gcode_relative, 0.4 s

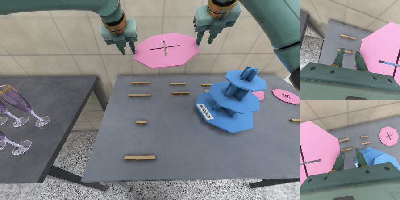R 627 -210 329, 52 -15 -84, -4 -99 15, 34. L 639 90 287, 53 -10 -84, -1 -99 11, 33. Base. Head 0 46. Camera 175 0 467, 70 0 -72, 0 -100 0

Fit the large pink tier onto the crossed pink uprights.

T1 G91 G1 X-7.6 Y-6.5 Z5.3 A-0.4 B-0.6 C-0.3 S36.3
T2 G91 G1 X-6.3 Y-11.0 Z4.2 A-0.5 B-0.5 C-0.2 S36.2
